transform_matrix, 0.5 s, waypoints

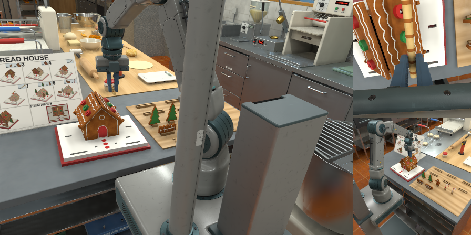R 512 106 207, 1 0 -100, -16 -99 0, 11. Base. Camera -429 406 603, 75 -47 -46, -50 -87 8
matrix: 0.987 -0.159 0.007 0.512 -0.159 -0.987 -0.002 0.106 0.007 0.001 -1.000 0.207; gripper: 0.011
base: 0.000 0.000 0.000

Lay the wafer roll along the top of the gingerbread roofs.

matrix: 0.998 -0.064 0.002 0.496 -0.064 -0.998 0.001 0.163 0.002 -0.001 -1.000 0.190
